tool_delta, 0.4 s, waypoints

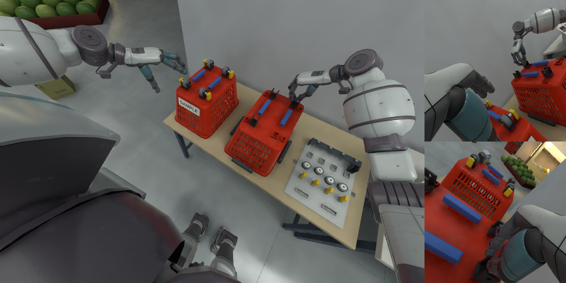R 415 513 542, 0 100 10, -79 -6 61, 0, tips 23 46 153, 34 64 154, 6 66 154. L -179 392 517, 40 91 14, -85 42 -32, 119, tips 21 14 152, 30 -130 154, 6 -130 154. Base. Camera 809, 0 87 49, 100 0 0

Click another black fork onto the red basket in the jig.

R501499516t504530487i495483492m501488493 L500500500500500500500i500500500m500500500 B500499500
